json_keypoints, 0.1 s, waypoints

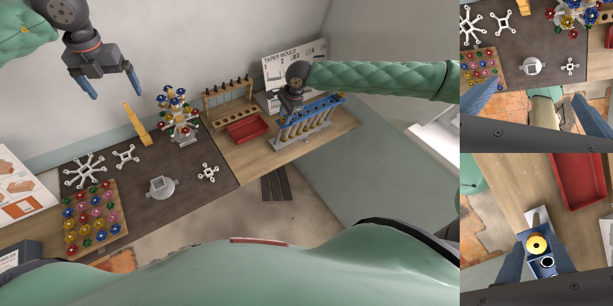R 654 -297 219, 0 0 -100, 98 20 0, 37. L 588 251 469, 0 0 -100, 0 -100 0, 110. Base. Camera 132 -8 841, 52 -6 -85, -12 -99 0
{"right": {"points": [653.6, -297.1, 338.8, 626.0, -302.8, 218.7, 681.9, -291.1, 218.9]}, "left": {"points": [588.1, 251.6, 589.2, 587.9, 186.4, 469.2, 587.8, 316.4, 469.1]}, "base": [0.0, 0.0, 0.000]}

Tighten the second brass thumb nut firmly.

{"right": {"points": [653.9, -297.3, 338.9, 641.0, -322.0, 218.8, 667.0, -271.1, 219.1]}, "left": {"points": [588.4, 252.1, 588.9, 588.3, 186.9, 469.0, 588.3, 316.9, 468.8]}}
